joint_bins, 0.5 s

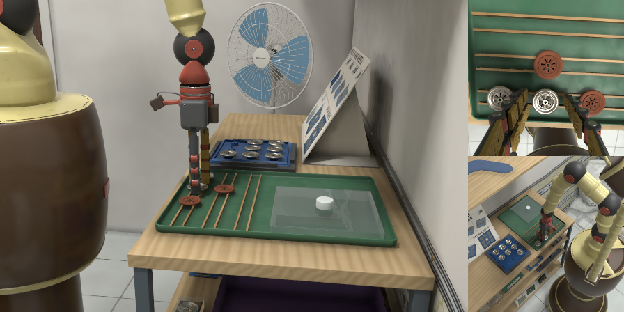R joints 2 5 50 112 -1 13 6, 396 -15 31, 0 0 -100, -13 -99 0, 57. Torso joints 257. Camera 394 -990 388, 8 95 -30, 100 -8 0

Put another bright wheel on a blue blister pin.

128 128 128 128 128 128 128 63 128
